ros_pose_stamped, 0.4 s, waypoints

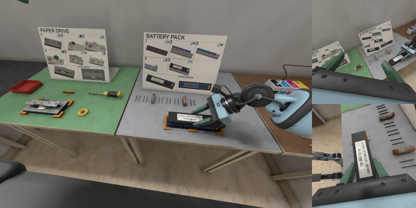R 479 -132 50, -1 66 -75, 100 1 0, 51. L 396 241 452, 83 -27 -50, -48 -79 -38, 110. Base. Camera 210 9 431, 65 8 -75, 12 -99 0
right_pose: {position: {x: 0.4788, y: -0.1323, z: 0.0501}, orientation: {x: -0.659, y: -0.665, z: -0.247, w: 0.250}}
right_gripper: {position: 0.0506}
left_pose: {position: {x: 0.3962, y: 0.2410, z: 0.4521}, orientation: {x: -0.802, y: 0.324, z: -0.500, w: 0.035}}
left_gripper: {position: 0.1100}
base: {forward: 0.0000, left: 0.0000, turn_left: 0.000}

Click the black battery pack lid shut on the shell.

right_pose: {position: {x: 0.4749, y: -0.1288, z: 0.0359}, orientation: {x: -0.659, y: -0.665, z: -0.247, w: 0.250}}
right_gripper: {position: 0.0403}
left_pose: {position: {x: 0.3962, y: 0.2409, z: 0.4521}, orientation: {x: -0.802, y: 0.324, z: -0.500, w: 0.035}}
base: {forward: 0.0001, left: -0.0001, turn_left: 0.000}
